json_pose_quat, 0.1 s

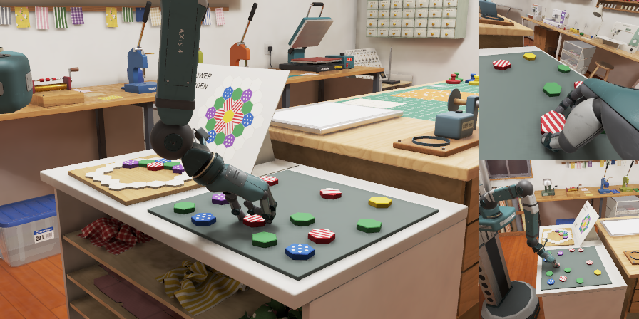R 536 -61 23, 34 34 -88, 73 -69 1, 25, tips 15 18 124, 16 72 125, 7 44 72. Base. Camera 137 -961 399, 36 90 -25, 92 -38 -1
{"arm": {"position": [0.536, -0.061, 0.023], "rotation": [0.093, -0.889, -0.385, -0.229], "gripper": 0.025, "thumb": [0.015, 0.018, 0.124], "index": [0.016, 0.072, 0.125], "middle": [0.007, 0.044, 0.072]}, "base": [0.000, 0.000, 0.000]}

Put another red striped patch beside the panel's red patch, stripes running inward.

{"arm": {"position": [0.536, -0.060, 0.023], "rotation": [0.089, -0.886, -0.404, -0.207], "gripper": 0.010, "thumb": [0.015, 0.024, 0.123], "index": [0.016, 0.066, 0.124], "middle": [0.007, 0.043, 0.069]}}
